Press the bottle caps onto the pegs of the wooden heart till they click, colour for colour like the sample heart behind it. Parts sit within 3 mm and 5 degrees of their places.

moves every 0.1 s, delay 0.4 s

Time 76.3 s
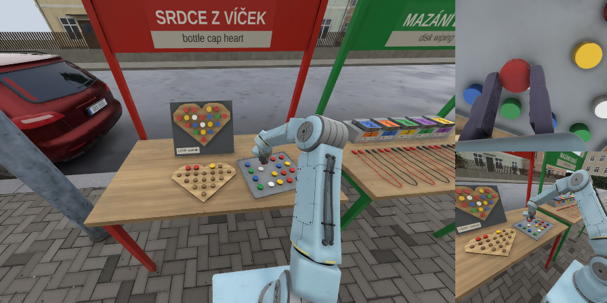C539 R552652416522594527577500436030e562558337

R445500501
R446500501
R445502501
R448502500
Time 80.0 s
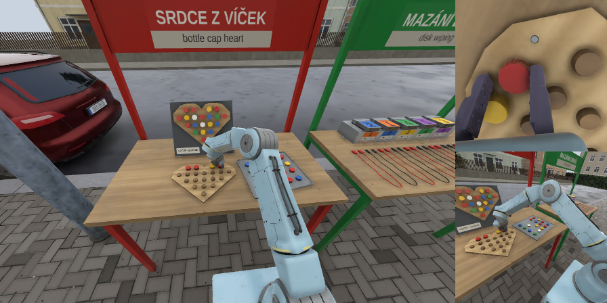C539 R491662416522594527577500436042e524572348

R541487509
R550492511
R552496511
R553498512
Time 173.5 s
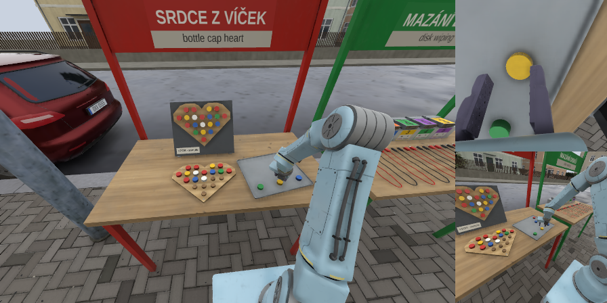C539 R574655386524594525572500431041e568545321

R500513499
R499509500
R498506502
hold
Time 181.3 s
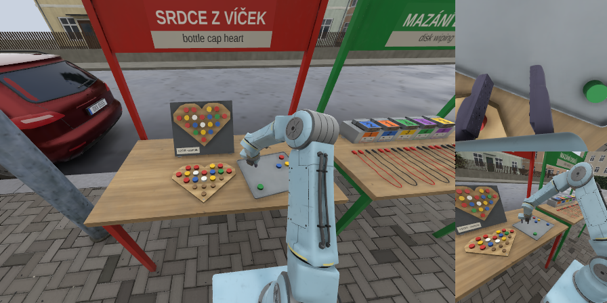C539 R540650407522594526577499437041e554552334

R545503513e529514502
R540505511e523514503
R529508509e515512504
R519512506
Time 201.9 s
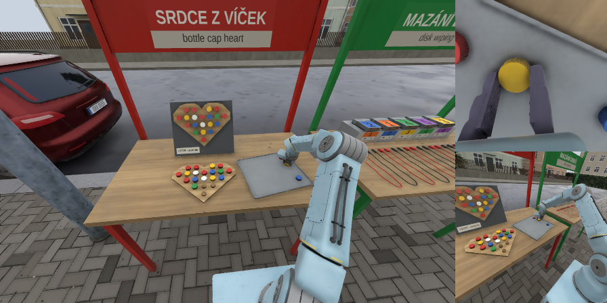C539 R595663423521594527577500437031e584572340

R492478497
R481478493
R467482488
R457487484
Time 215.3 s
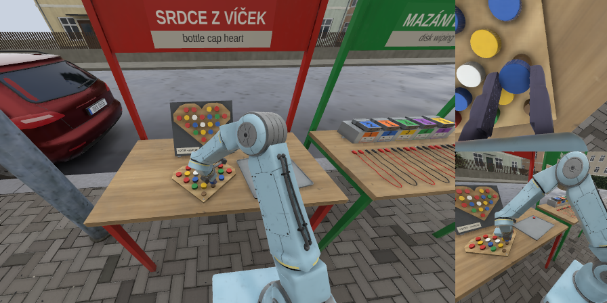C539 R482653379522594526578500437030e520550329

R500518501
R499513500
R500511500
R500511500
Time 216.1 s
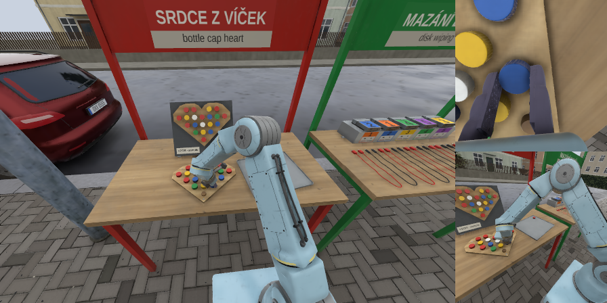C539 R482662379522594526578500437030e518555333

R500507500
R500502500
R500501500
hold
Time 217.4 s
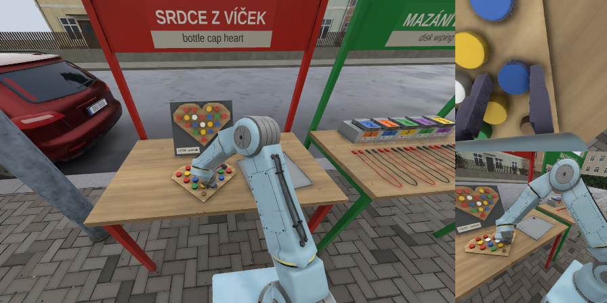C539 R482662379521594527577501437042e518555333

R526482514
R538487521
R545493525
R548496527
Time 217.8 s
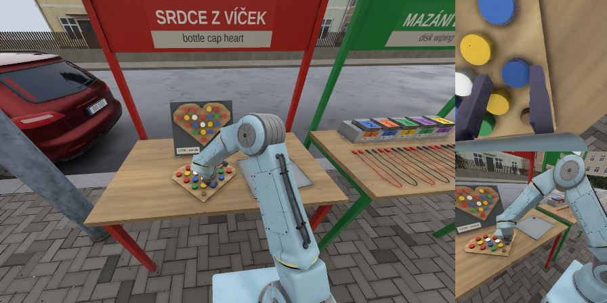C539 R484656379521594527578501437042e520552331

R549498526
R548499526
R548500526e530506508
R549500527
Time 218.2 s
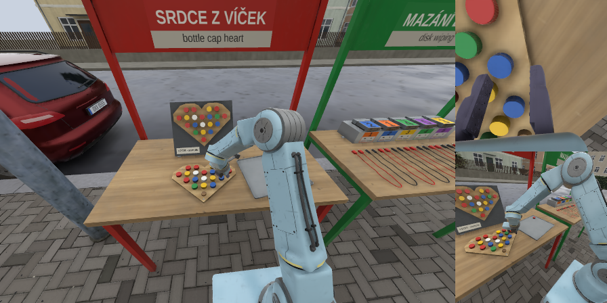C539 R501651389521594527577501437042e530549330

R548500526
R549500526
R547500526
R547500527
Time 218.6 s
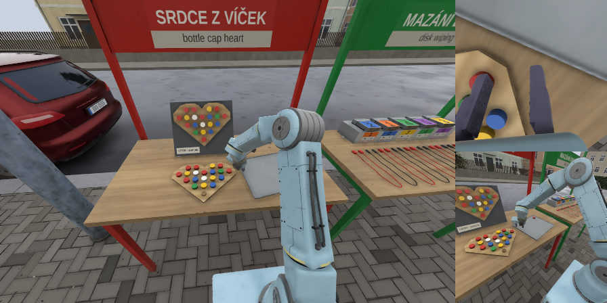C539 R522651400521594527577501437042e542550332

R549500527499500500500
R549501526
R548501527
R546501527
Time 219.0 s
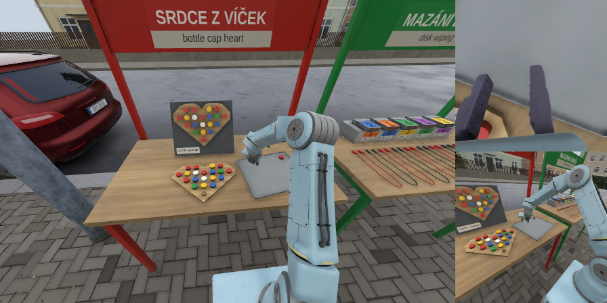C539 R543651412521594527577501437042e554554336

R547501526
R549501527
R545503525
R538505522
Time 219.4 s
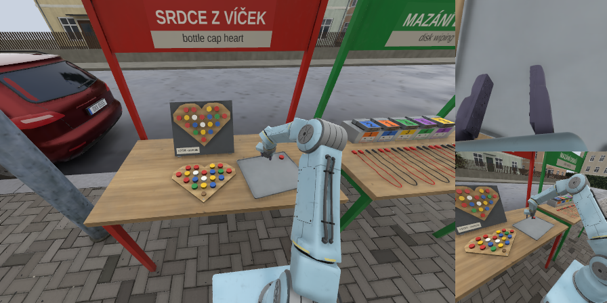C539 R564651424521594526577500437042e565562340

R529507517
R519510511
R510509505
R503504502
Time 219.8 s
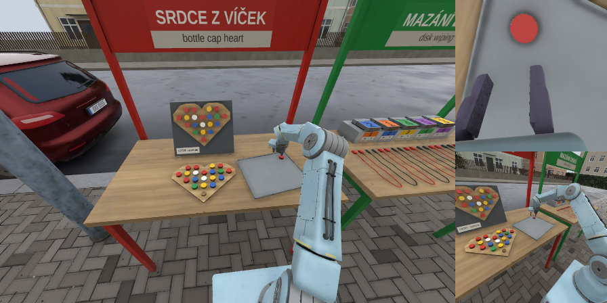C539 R584652435521594526577500436042e574573345

hold
hold
hold
R500509499
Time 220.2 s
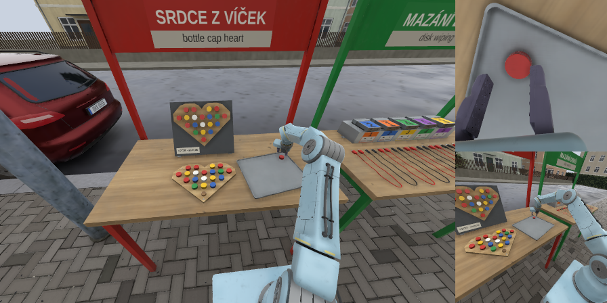C539 R591655439521594526577500436042e578581348

R500517499
R500518500
R500513500
R499509500
R498506501
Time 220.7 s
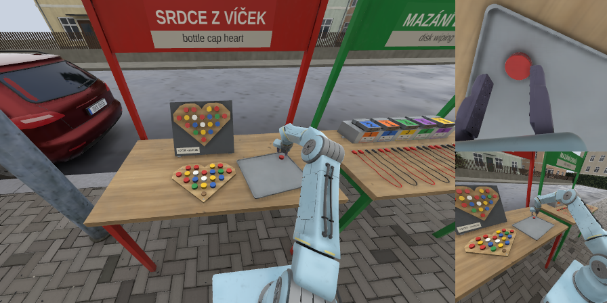C539 R591657439521594526577500436042e578582349

R498503502
hold
hold
hold
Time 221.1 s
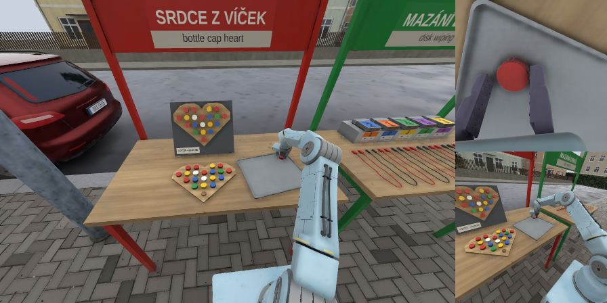C539 R591663439521594526577500436042e578584350

R500500500500500500460
R500500500500500500460e503500498
R500500500500500500460e503500498
Re502500499
hold
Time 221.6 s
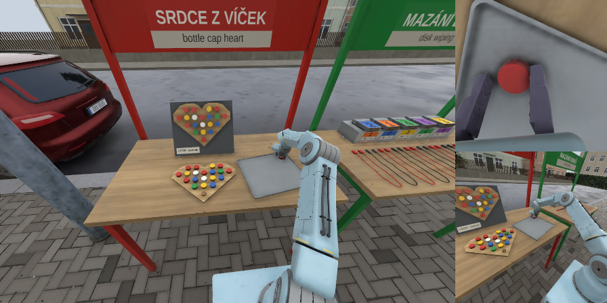C539 R591664439521594526577500436042e578585350

hold
R500499500
R500492500
R498484499
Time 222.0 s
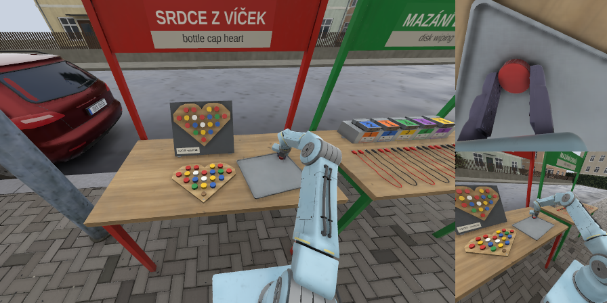C539 R591664439521594526577500436031e579586350

R491478494
R482477489
R469480481
R459486475
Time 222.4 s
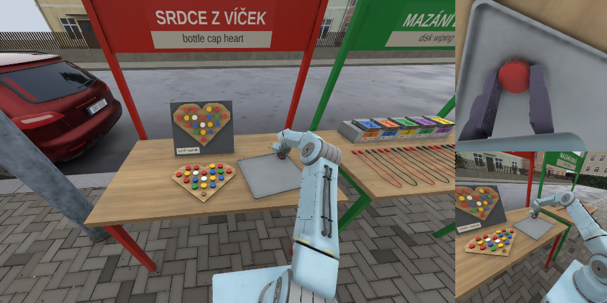C539 R591663439521594526577500436030e579585350

R454492471
R453495470500500500500
R453497470
R452498470
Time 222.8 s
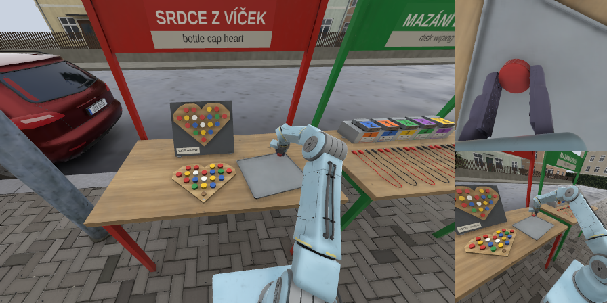C539 R583654435521594527577500437030e575574345

R452499471e477482489
R451499471e476484490
R452499471e475485490
R452499471
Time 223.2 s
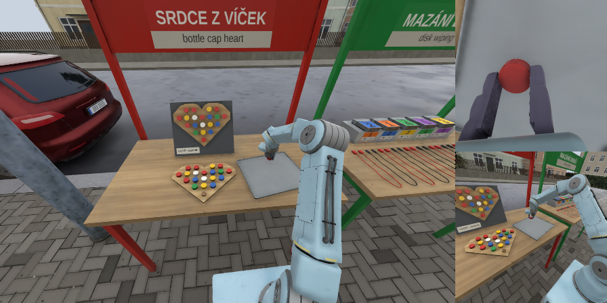C539 R563651422522594527577500437030e565561339

R453500471
R451500471
R451500470
R453500471
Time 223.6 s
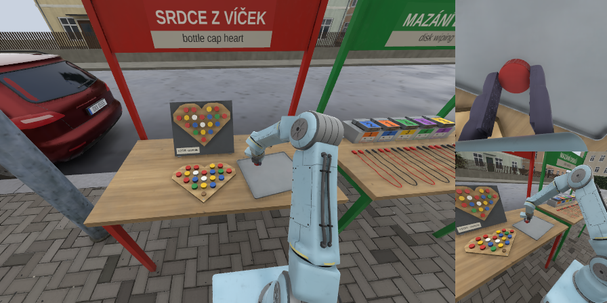C539 R541650409521594527578500437030e555553334

R452500471
R451500471
R451501471
R451501471
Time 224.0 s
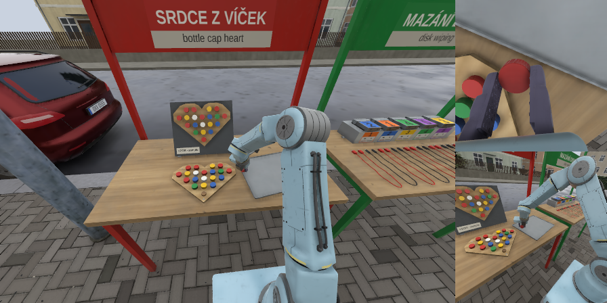C539 R520650396521594527578500437030e543548330

R451501471
R454501472e474503496
R458503475e476504498
R464504479500500500500e479505499
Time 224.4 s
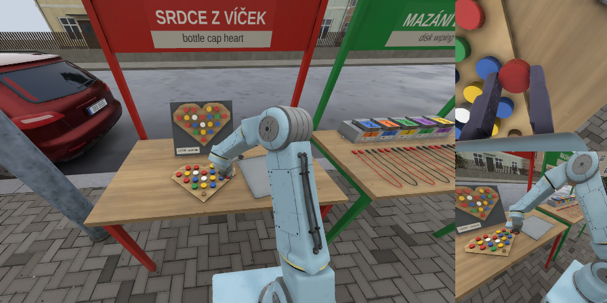C539 R499650383521594526578500437030e530546327

R475506485
R484508491
R492506496
R498502499
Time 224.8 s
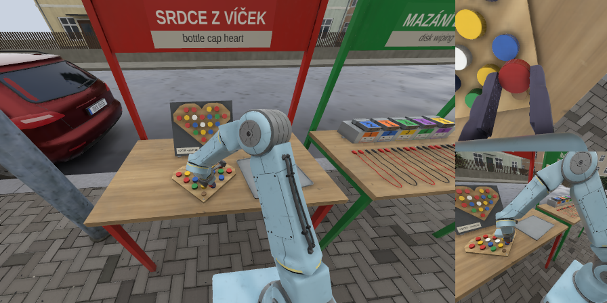C539 R479651371521594526577500437030e519547325

hold
hold
R500508499
R500515499501500500500
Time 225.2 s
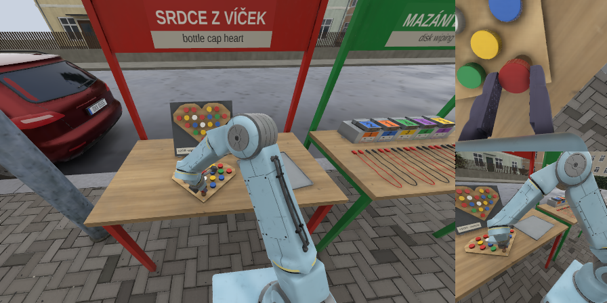C539 R471654366522594526577500437030e513550325

R500517499
R500513500
R500511500
R500511500
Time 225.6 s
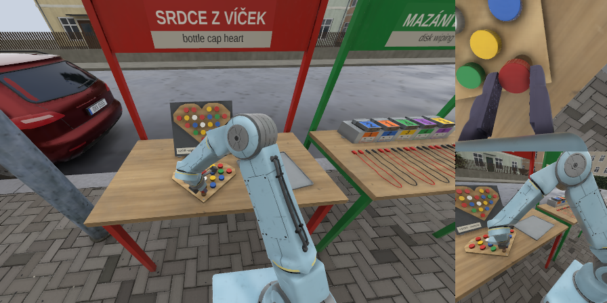C539 R471655366521594526577500437030e513550326

R500510500
R500511500
R500512500
R500511500
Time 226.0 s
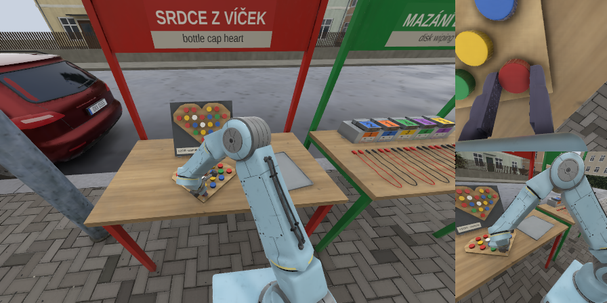C539 R471661366521594527577500437030e510553328

R500506500
R500501500
R500500500
hold
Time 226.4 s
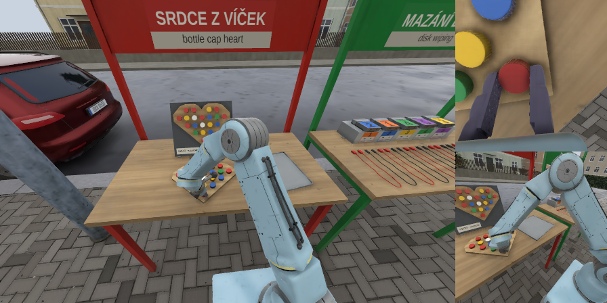C539 R471662366521594528577502436030e509554328

hold
R500500500499500499511
hold
hold
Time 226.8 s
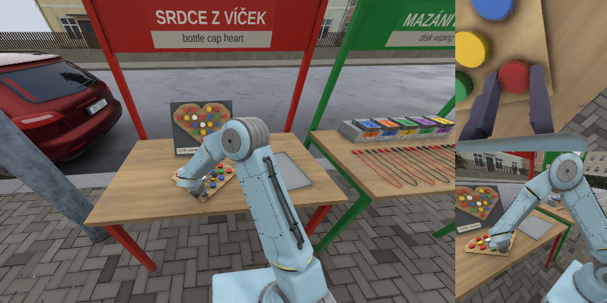C539 R471662366521594527577501437030e510553328

hold
R500496500
R501488499
R504479500
R508473502
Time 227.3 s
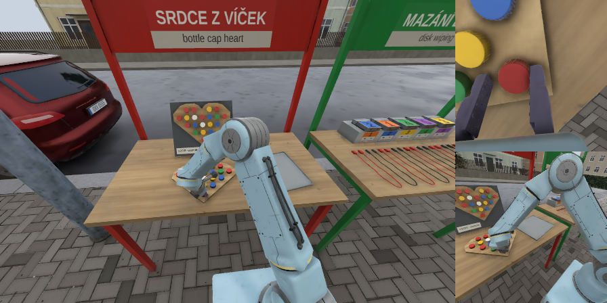C539 R471662365522594527577500437042e510553328

R518470507
R530471513
R541475518
R546480520
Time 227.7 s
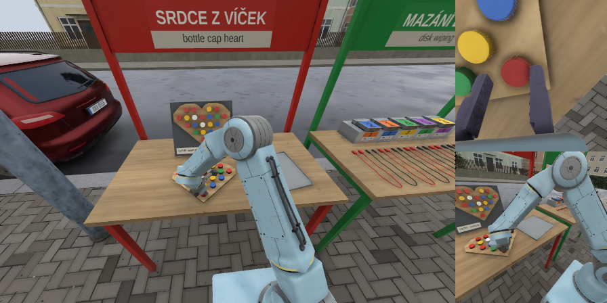C539 R472657365522594527577500437042e512551326

R548484521
R549488521499500500500e532493497
R550491522
R550493522
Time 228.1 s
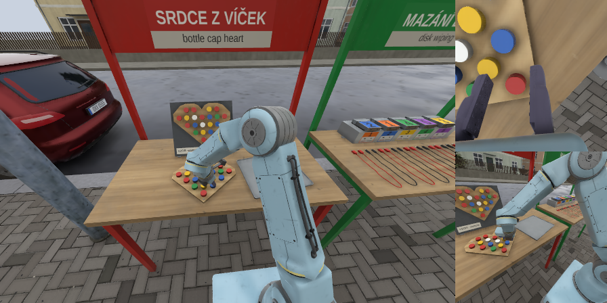C539 R484645371522594527577500437042e523543321

R547494520
R540496517
R533497514
R524498511
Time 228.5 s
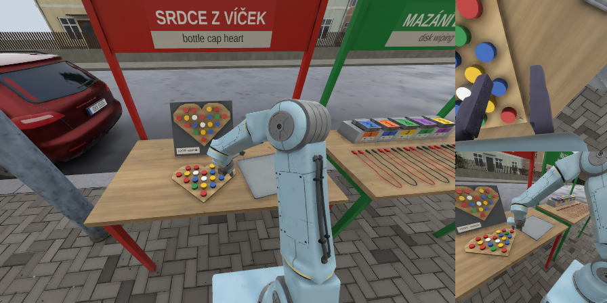C539 R505639380522594526578500437042e536540319

R515499507
R507500503
hold
hold
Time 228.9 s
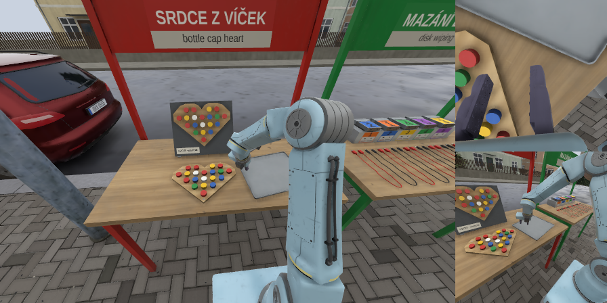C539 R523637388522594526578500437042e545539318

hold
hold
hold
hold
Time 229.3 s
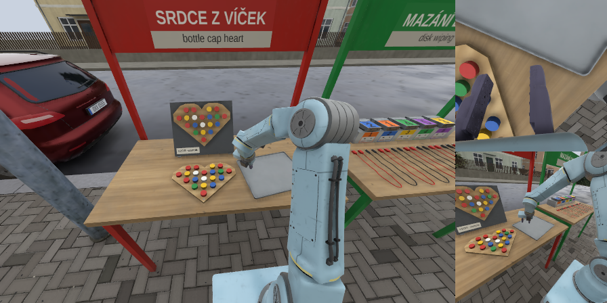C539 R527637390522594527578500437042e547539319

hold
hold
hold
hold
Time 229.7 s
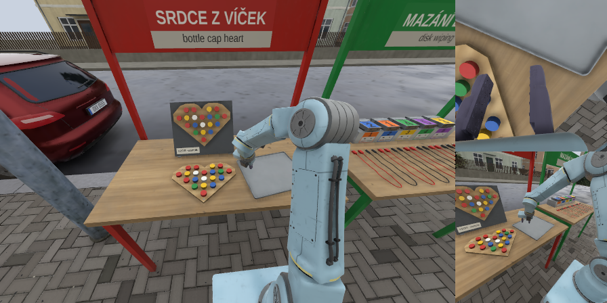C539 R527637390522594527578500437042e547539319

hold
hold
hold
hold
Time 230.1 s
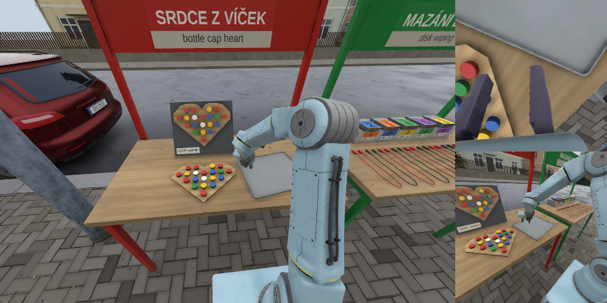C539 R527637390522594527578500437042e546539319

done
